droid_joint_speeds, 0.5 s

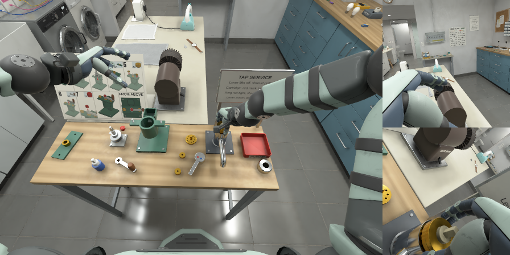R joints 134 13 24 114 19 14 -13, 525 -122 122, 0 1 -100, 98 19 0, 53, tips 13 7 105, 20 72 105, 5 73 106, -8 34 52. L joints 147 69 51 118 28 -2 -14, 527 182 373, 24 -73 -64, -97 -10 -24, 81, tips 13 11 103, 20 -89 104, 5 -89 105, -8 -34 55. Torso joints 819. Base. Head 0 53. Camera 128 1 644, 60 0 -80, 0 -100 0

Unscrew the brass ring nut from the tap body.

[-0.22, -0.67, 0.32, -0.55, 1.26, -0.83, 2.09, 0.48, 0.000, 0.006, 0.000, 0.000, -0.017, 0.000, 0.000, -0.019, 0.000, 0.000, 0.000, 0.005, 0.00, -0.01, 0.00, 0.00, 0.00, 0.00, 0.00, 0.00, 0.000, 0.000, 0.000, 0.000, 0.000, 0.000, 0.000, 0.000, 0.000, 0.000, 0.000, 0.000, 0.000, 0.000, 0.000, 0.000, 0.00, 0.00]
